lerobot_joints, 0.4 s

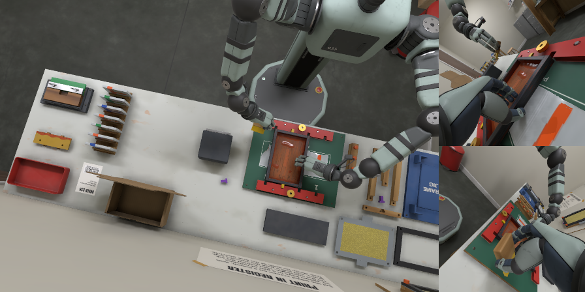R joints 148 27 -11 115 -27 -36 -93, 414 -222 112, 0 4 -100, 10 99 4, 44, tips 12 11 104, 17 67 105, 4 67 106, -11 58 101. L joints 98 15 51 68 6 -49 -106, 522 -15 29, -7 -22 -97, 23 95 -23, 23, tips 12 -21 104, 18 -57 105, 4 -57 105, -10 -57 102. Torso joints 690. Base. Camera 702 -331 1097, -16 -3 -99, -21 98 1
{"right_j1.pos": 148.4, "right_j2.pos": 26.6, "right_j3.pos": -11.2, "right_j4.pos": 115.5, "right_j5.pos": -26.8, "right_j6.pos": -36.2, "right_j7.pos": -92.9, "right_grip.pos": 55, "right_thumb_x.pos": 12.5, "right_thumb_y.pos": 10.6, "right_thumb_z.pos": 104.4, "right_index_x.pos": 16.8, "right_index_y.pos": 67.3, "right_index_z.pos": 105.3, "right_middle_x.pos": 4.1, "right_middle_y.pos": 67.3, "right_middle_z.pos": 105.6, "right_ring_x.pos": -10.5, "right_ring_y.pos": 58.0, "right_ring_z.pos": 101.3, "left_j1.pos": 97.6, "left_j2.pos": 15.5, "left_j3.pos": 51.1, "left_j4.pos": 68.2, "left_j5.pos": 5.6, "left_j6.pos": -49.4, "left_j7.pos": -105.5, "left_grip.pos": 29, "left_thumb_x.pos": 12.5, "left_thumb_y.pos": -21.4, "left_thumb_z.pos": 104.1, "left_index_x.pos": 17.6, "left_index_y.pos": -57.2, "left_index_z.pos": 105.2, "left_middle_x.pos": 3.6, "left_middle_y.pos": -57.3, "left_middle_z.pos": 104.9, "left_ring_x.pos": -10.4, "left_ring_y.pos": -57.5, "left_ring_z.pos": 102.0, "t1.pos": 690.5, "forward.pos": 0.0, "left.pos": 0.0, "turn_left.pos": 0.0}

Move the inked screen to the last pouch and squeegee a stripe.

{"right_j1.pos": 148.5, "right_j2.pos": 26.6, "right_j3.pos": -11.2, "right_j4.pos": 115.5, "right_j5.pos": -26.8, "right_j6.pos": -36.2, "right_j7.pos": -92.9, "right_grip.pos": 35, "right_thumb_x.pos": 14.8, "right_thumb_y.pos": 42.6, "right_thumb_z.pos": 95.9, "right_index_x.pos": 16.4, "right_index_y.pos": 48.7, "right_index_z.pos": 101.7, "right_middle_x.pos": 3.8, "right_middle_y.pos": 53.3, "right_middle_z.pos": 101.8, "right_ring_x.pos": -9.7, "right_ring_y.pos": 58.5, "right_ring_z.pos": 101.8, "left_j1.pos": 97.6, "left_j2.pos": 15.5, "left_j3.pos": 51.1, "left_j4.pos": 68.2, "left_j5.pos": 5.6, "left_j6.pos": -49.4, "left_j7.pos": -105.6, "left_grip.pos": 17, "left_thumb_x.pos": 12.5, "left_thumb_y.pos": -26.3, "left_thumb_z.pos": 104.2, "left_index_x.pos": 17.6, "left_index_y.pos": -51.0, "left_index_z.pos": 105.2, "left_middle_x.pos": 3.6, "left_middle_y.pos": -51.8, "left_middle_z.pos": 104.9, "left_ring_x.pos": -10.4, "left_ring_y.pos": -51.2, "left_ring_z.pos": 102.0, "t1.pos": 690.5, "forward.pos": 0.0, "left.pos": 0.0, "turn_left.pos": 0.0}
